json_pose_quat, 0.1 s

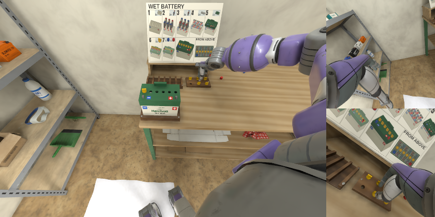R 527 -503 922, 4 -3 -100, 87 -50 5, 7, tips 15 31 124, 15 63 125, 6 44 74, -10 40 66. L 331 398 1096, 0 0 -100, -100 0 0, 96, tips 15 12 123, 21 -106 124, 4 -106 125, -13 -107 122. Base. Head -27 53. Camera 121 -34 1370, 53 -28 -80, -46 -89 0
{"right": {"position": [0.527, -0.503, 0.922], "rotation": [0.021, 0.866, 0.500, 0.010], "gripper": 0.007, "thumb": [0.015, 0.031, 0.124], "index": [0.015, 0.063, 0.125], "middle": [0.006, 0.044, 0.074], "ring": [-0.010, 0.040, 0.066]}, "left": {"position": [0.331, 0.398, 1.096], "rotation": [0.000, -0.707, 0.707, -0.001], "gripper": 0.096, "thumb": [0.015, 0.012, 0.123], "index": [0.021, -0.106, 0.124], "middle": [0.004, -0.106, 0.125], "ring": [-0.013, -0.107, 0.122]}, "base": [0.000, 0.000, 0.000], "head": [-0.480, 0.931]}

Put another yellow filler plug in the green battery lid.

{"right": {"position": [0.528, -0.512, 0.908], "rotation": [0.023, 0.864, 0.503, 0.011], "index": [0.016, 0.062, 0.125], "ring": [-0.010, 0.040, 0.065]}, "head": [-0.479, 0.930]}
